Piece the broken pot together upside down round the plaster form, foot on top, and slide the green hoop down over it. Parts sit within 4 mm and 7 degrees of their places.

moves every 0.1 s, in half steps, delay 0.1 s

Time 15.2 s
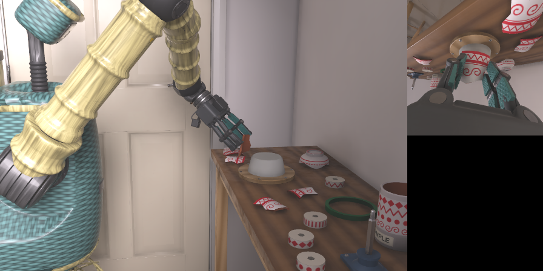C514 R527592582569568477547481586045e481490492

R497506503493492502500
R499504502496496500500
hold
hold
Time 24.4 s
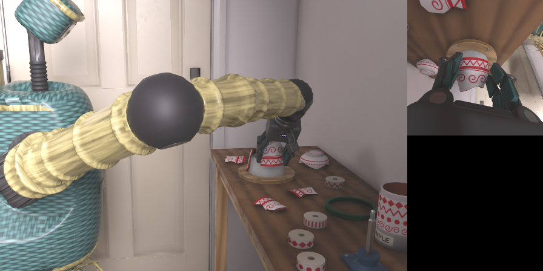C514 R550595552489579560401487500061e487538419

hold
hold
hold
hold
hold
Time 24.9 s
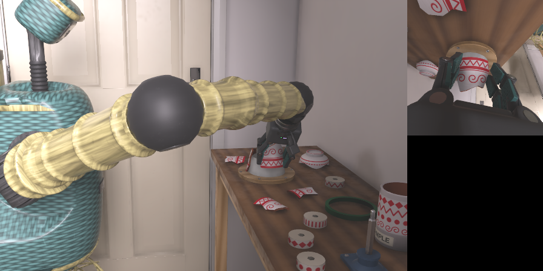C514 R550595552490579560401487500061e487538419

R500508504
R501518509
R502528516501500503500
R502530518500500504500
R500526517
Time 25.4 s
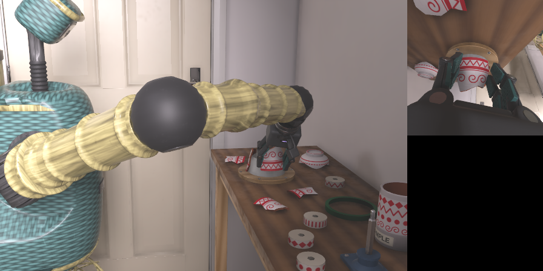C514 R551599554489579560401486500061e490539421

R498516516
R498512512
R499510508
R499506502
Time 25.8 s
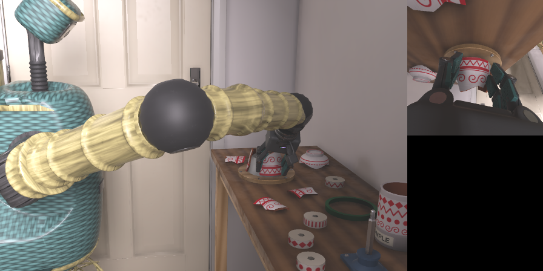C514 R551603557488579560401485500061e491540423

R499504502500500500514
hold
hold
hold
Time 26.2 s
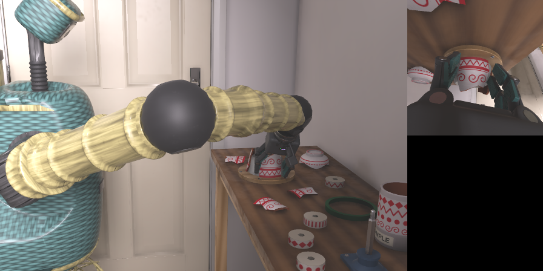C514 R551604557488579560401485500076e492540423

hold
R500500500
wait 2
R499496497
R500490494
R498472493500498496500
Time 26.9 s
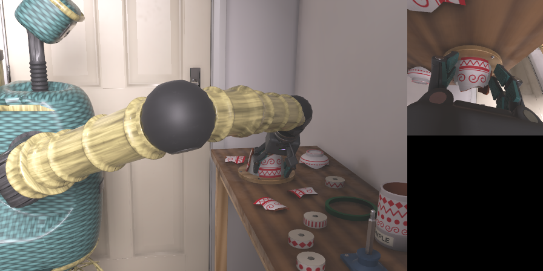C514 R551604557488579560401485500076e491540422

R497454497498494489500
R489434511493488478500
R482424525491482467500
R476426540488474454500e479436526
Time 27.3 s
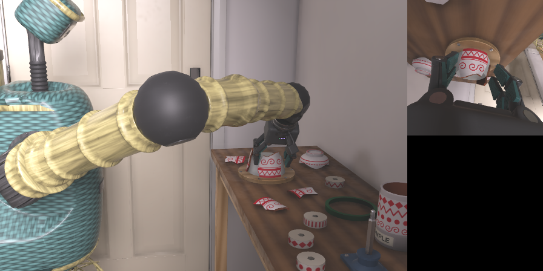C514 R549593557494582557400497494076e487531424

R470434551483468444500e479428537
R467450558478464440500e479420550
R464464561474462439500e475416559
R466476562472462440500e475416570
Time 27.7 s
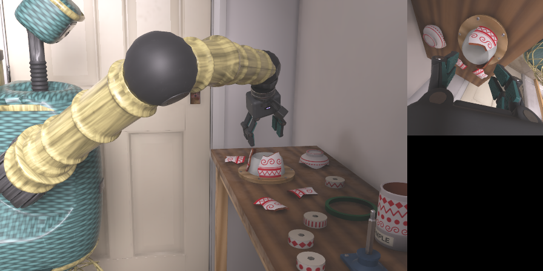C514 R543580568517587547412534468076e482515434

R466484560468462443500e474418578
R466492560464462443500e472416590
R464500561459464446500e469418602
R464508561457464449500e468422612
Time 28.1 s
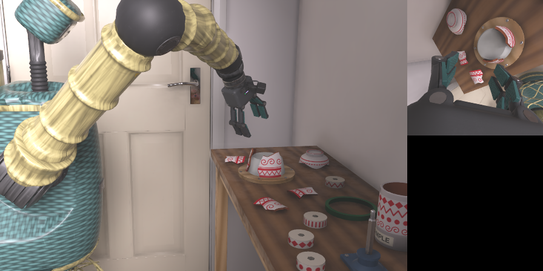C514 R535577582543584533446553435076e477497453

R466516560455464450500e465426624
R467524558452468452500e465432636
R464534559450470453500
R465552557448472456500
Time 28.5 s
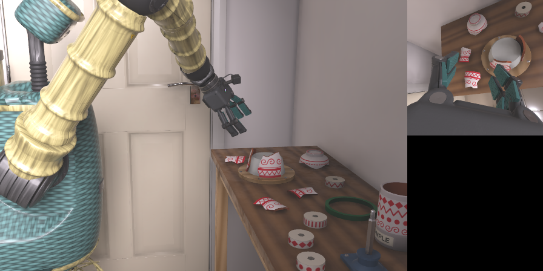C514 R528581595566573519485538409076e469482483

R469564552452476462500
R476570540461482472500
R482570530469488480500
R489554517482494486500
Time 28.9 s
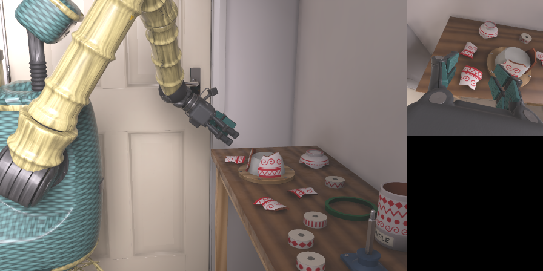C514 R522595605580559509506507400076e465480514

R495534509
R497516501498498499500
R498508499
R499504502
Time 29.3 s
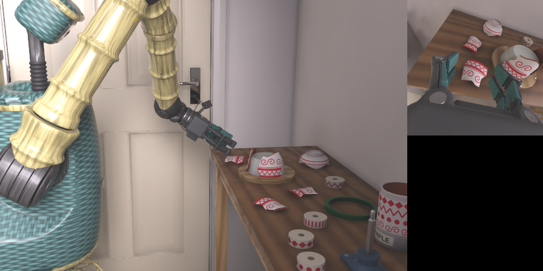C514 R520602607583556507509500400076e466482520

hold
hold
hold
hold
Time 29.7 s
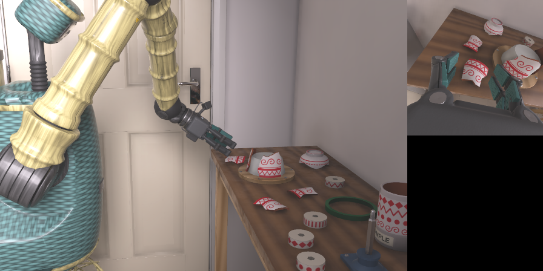C514 R520602607582556507509500400076e466482520

R503508499500500500495
R505518498498502499490
R507526498
R505526498501500498500
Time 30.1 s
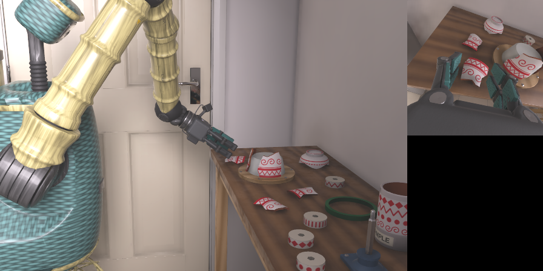C514 R521606607583556506508499400066e468484523

R503520499
R500514500500500500474
hold
hold
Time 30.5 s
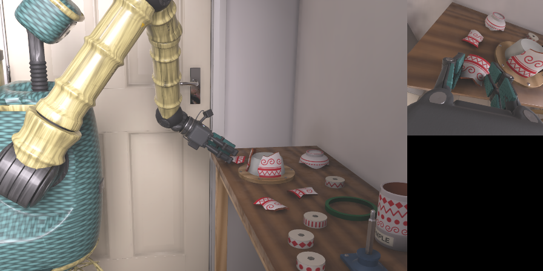C514 R522609606583555507508500400048e469485524

hold
hold
R500496500
R503490499499500502500e491492490
R510476495496498509500e491486469
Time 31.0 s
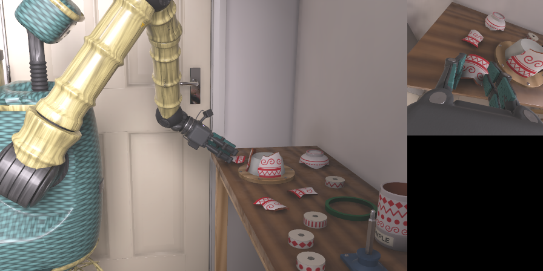C514 R522608606583556506508499400048e469485524

R519462490491494518500e489480446
R532450484485492528500e484476430
R541444484482488536500e501490415
R546446481482486540500e521504412
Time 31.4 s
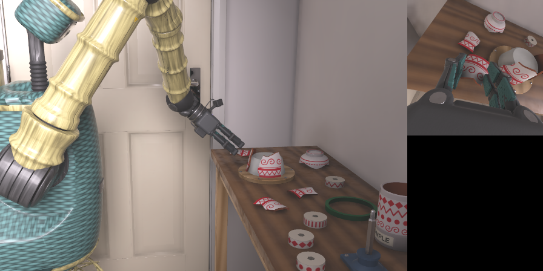C514 R528598604570571505515492401048e467481509

R548456480483484543500e545526417
R548460480483484543500
R551464479482480547500
R559468475482476553500
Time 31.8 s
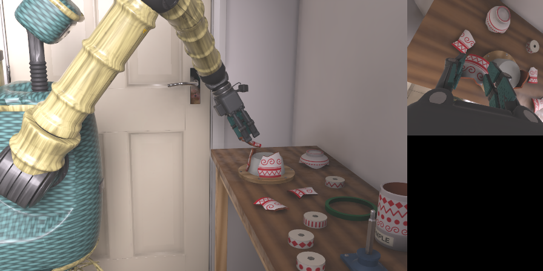C514 R539589599542591502531487406048e480490492

R564476473483474560500
R567484470486472563500
R567494470490470565500
R567506470492470565500
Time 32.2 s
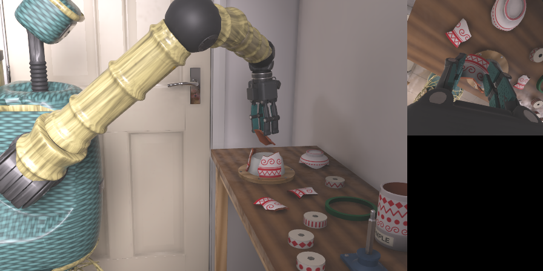C514 R553585592497600497554499416048e500511488

R564516473496472561500
R556520477499474553500
R541520484499482540500
R523516492499488525500
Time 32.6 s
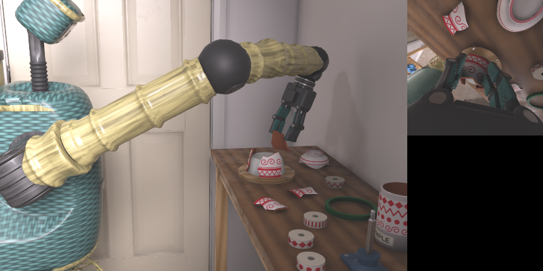C514 R565588587459591493564523427048e514532496

R510510495498494512500
R505504498498496506500
R503502499
hold
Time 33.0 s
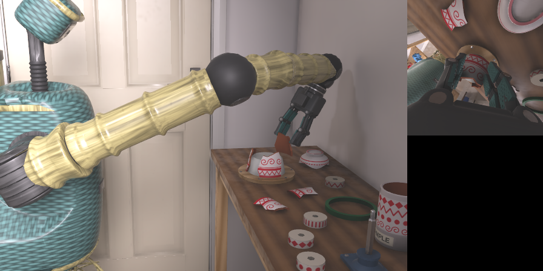C514 R567590586453588491565527429048e515536499

hold
hold
R496508500
R492518499
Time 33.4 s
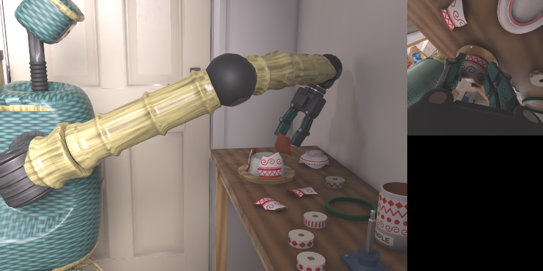C514 R566590586454588491565527429048e516536499

R487530495
R483534494499502497500
R483528494
R486518492500500500500
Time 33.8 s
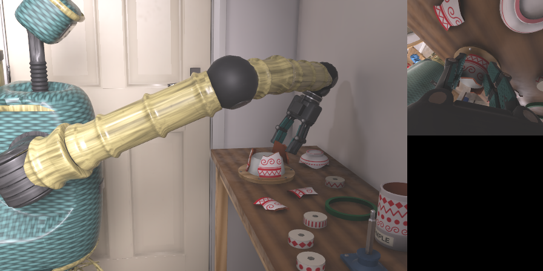C514 R563597585455589491565526428048e516536495

R490514492
R493512495
R496506499
R498504499500500500514
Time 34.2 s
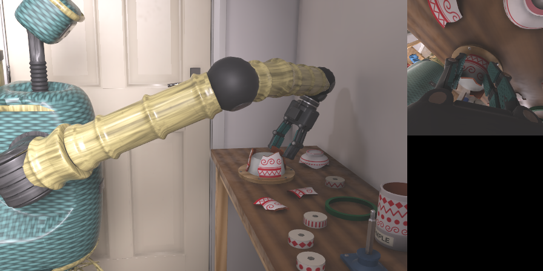C514 R562599584454588491565526428048e516537493

hold
hold
hold
hold
hold
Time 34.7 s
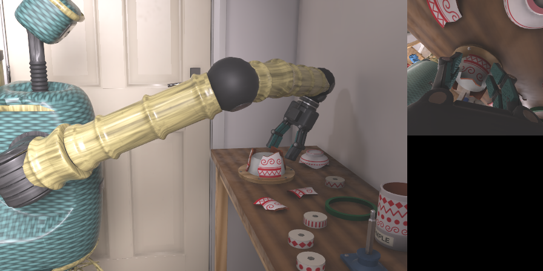C514 R562600584454588491565526428063e516537493

R503496503
R505494508502496501500
R506494513506488502500
R506496517512478502500
R501498524521466506500
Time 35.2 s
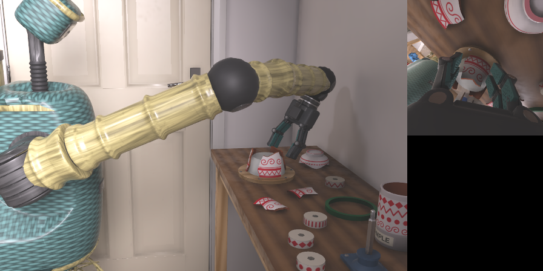C514 R563599585454588491567528431063e517538495

R497500529529454507503
R495502530535444509500
R490504531537438510504
R490506531539436509500
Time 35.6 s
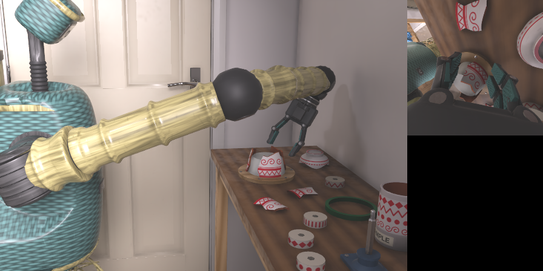C514 R562599592452587494584545471068e520547498

R490506532542438508503
R488506530542438508500
R488504532540438507500
R488504532540438507503
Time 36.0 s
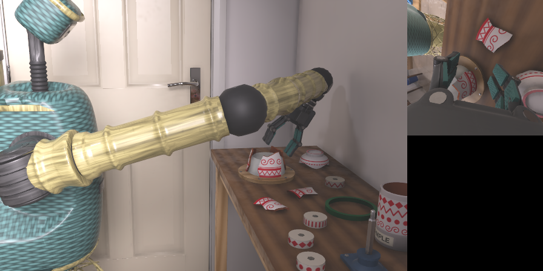C514 R560600598449586497583550527072e523556500

R488506532542438508504
R490506531543440506500
R490506531543440506500
R488504532543440506500e501512520
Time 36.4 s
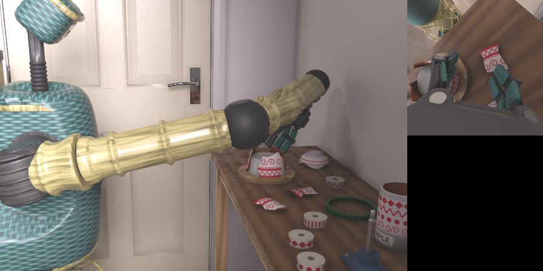C514 R558601605446584500557536574076e525565504

R488504530544440504500e501508520
R490502526540446502500e502520516
R493506523533456502500e503526514
R495504518525470501500
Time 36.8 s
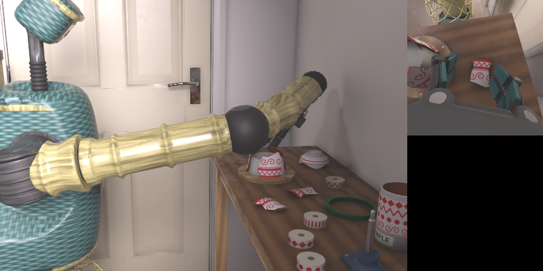C514 R555602611444583502519511598076e525568508

R496500511515482501500
R499500504506490500500
R499502502504496500500
R497500501502498501500
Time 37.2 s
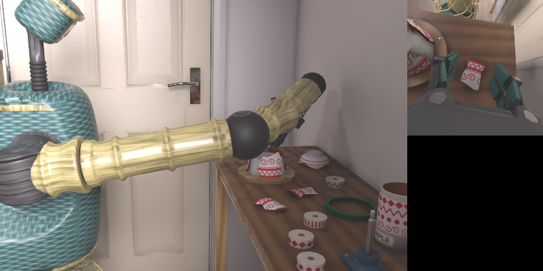C514 R555603613443582503506501600076e525570509

hold
hold
hold
hold
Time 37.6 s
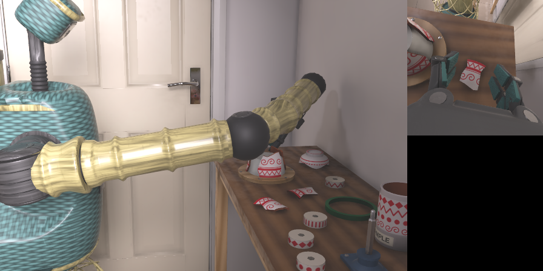C514 R555603613443582503506500600076e525570509

R503508499500500500494
R504518500500502500489
R506526500
R504528500
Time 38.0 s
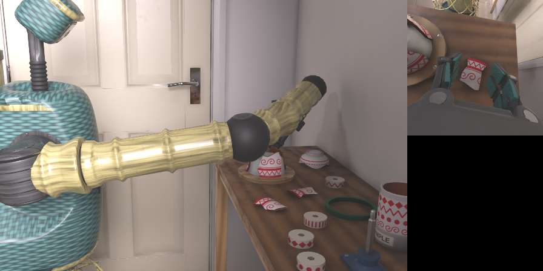C514 R556606613443582504507500600065e526572509

R503522499
R501514498501500498474
R500506500
hold
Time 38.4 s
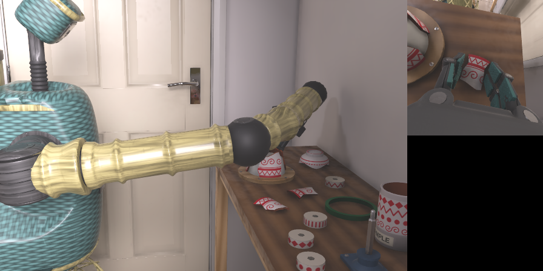C514 R556610613443582504507500600048e526573508

R499502502
hold
R500498500
R500492500496502499500
R497484497489506496500
R492480493480512490500e490444503
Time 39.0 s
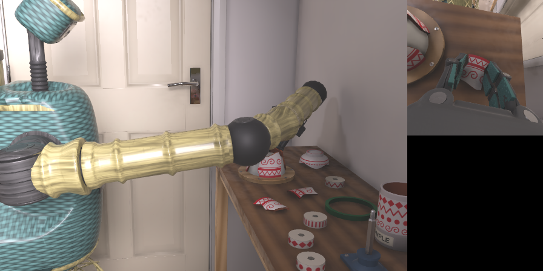C514 R556609613444583503508502600048e526571509

R489478485466522483500e483414504
R486474480455530476500e479410509
R485476477449536470500e476412512
R486480475447540465500e472414517
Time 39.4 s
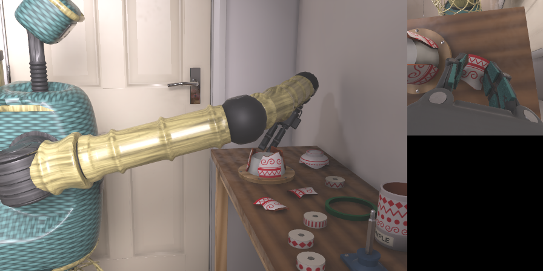C514 R553604610455589489528526593048e522553510

R483480476449542461500e467414524
R483480476450542457500
R484478475453542454500
R484478475457542451500
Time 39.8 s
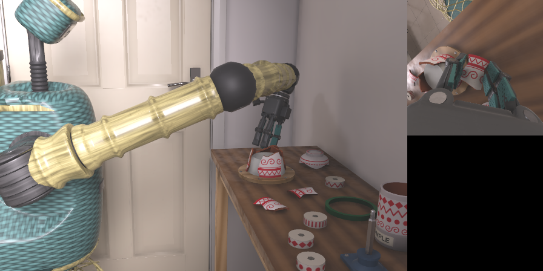C514 R550600604475590465564543564048e514535515

R481478476458542447500
R483480476461538446500
R485482479467532451500e433416556
R488484480474528456500e432422555
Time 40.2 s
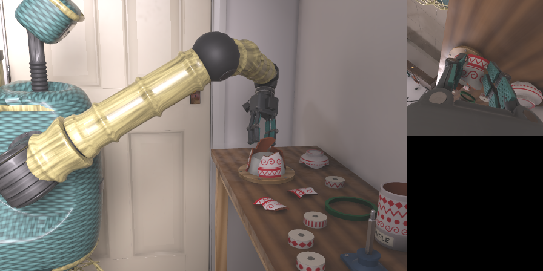C514 R547596599493584446590529533048e506523521

R489486489483518468500
R496492494490510481500
R500498496495506490500
R498498499
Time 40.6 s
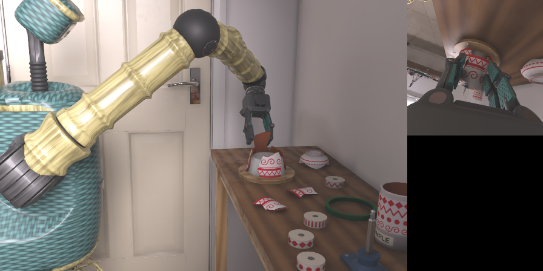C514 R545593596504575434599508515048e496511530

R498498499499500497500
hold
hold
hold
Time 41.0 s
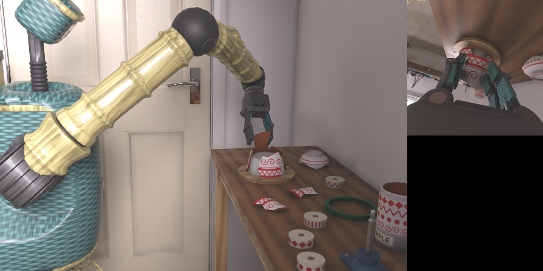C514 R545593596505575434599506515048e495511530

R500508500
R499518497497500501500
R500530494494502500500
R501534492492502499500
R502530490492500499500
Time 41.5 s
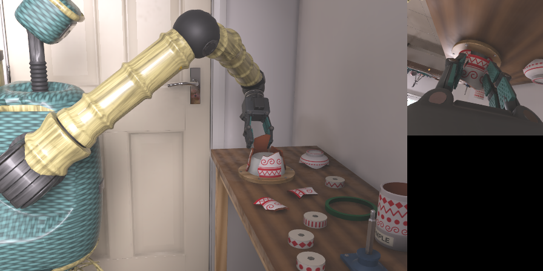C514 R545598595504573431599507513048e497514532

R500522489494500500500
R499514491494500498500
R501508492494500498500
R500504494
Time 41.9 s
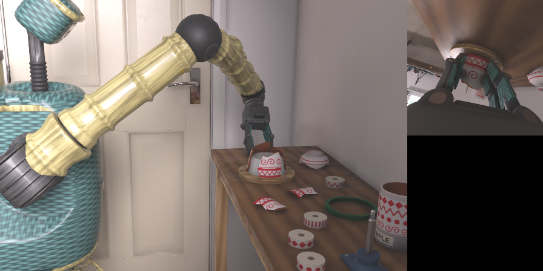C514 R545602593505569428599506513048e497515533

R500502496497500501514
hold
hold
hold
